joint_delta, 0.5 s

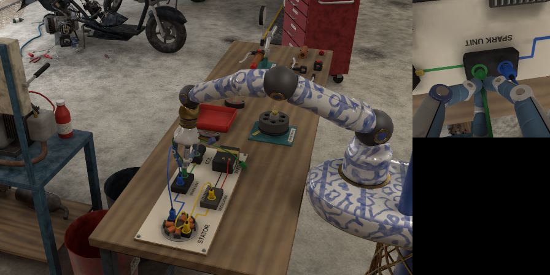R joints -27 57 -43 74 47 61 -78, 646 52 928, 7 9 -99, 59 80 12, 3, tips 0 -7 146, 9 6 148, -9 4 147. Torso joints 579. Base. Camera 189 1355 1857, 24 -82 -51, -96 -28 0

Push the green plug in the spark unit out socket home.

R504513509503505486495502t500513492i480487486m521490487 B500500500
